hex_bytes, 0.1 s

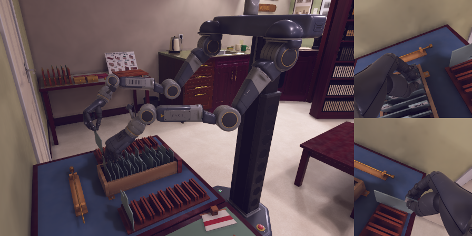R -379 456 944, 13 94 -32, -87 -6 -50, 0, tips 15 39 124, 24 52 126, 6 52 125, -10 42 57, -22 41 51. L -249 504 784, -20 94 28, 83 1 56, 0, tips 15 -40 124, 24 -52 126, 6 -54 125, -10 -43 56, -22 -42 51. Base. Camera 600, 0 39 92, 100 -1 0

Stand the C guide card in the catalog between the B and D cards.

800800800800800800FFF7F28027F6800800800800800800800800800800800800800800800800800800FFF800800800800800800800800800800800800800800800800800800
